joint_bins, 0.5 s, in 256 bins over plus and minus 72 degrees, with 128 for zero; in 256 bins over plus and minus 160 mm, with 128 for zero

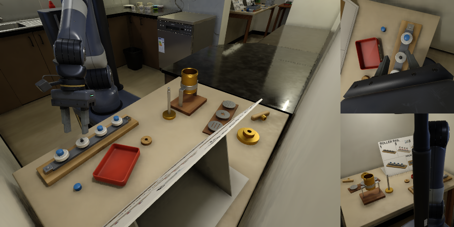R joints 39 3 111 -11 43 -155, 331 -258 109, 23 -36 -91, -85 -53 -1, 46. Torso joints 380. Base. Camera 816 -394 482, -50 61 -61, 78 63 -1

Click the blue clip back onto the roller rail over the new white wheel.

129 163 98 132 131 124 83 128 128 128 128
